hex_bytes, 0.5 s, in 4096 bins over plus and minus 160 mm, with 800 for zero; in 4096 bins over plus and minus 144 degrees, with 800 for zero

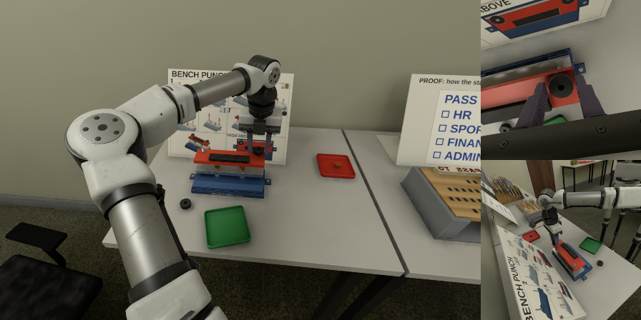R 54 401 531, 0 100 0, 99 0 -13, 39. Base. Head 5 40. Camera 516, 0 64 77, 100 0 0

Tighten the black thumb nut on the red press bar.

8007FF7FB800800478A61800800800800800
